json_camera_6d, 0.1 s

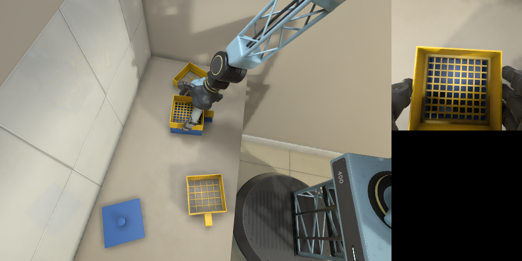R -31 -80 839, -45 37 81, 7 -89 44, 126, tips 0 -75 177, 30 75 179, 0 75 179, -30 74 179. Camera 811, 6 -44 -90
{"arm": {"position": [-0.031, -0.080, 0.839], "rotation": [-0.889, -0.255, -0.381, 0.066, -0.893, 0.444], "gripper": 0.126, "thumb": [0.000, -0.075, 0.177], "index": [0.030, 0.075, 0.179], "middle": [0.000, 0.075, 0.179], "ring": [-0.030, 0.074, 0.179]}}

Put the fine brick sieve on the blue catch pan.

{"arm": {"position": [-0.031, -0.078, 0.842], "rotation": [-0.889, -0.255, -0.381, 0.066, -0.893, 0.444], "gripper": 0.111, "thumb": [0.000, -0.066, 0.178], "index": [0.030, 0.070, 0.179], "middle": [0.000, 0.069, 0.179], "ring": [-0.030, 0.069, 0.180]}}
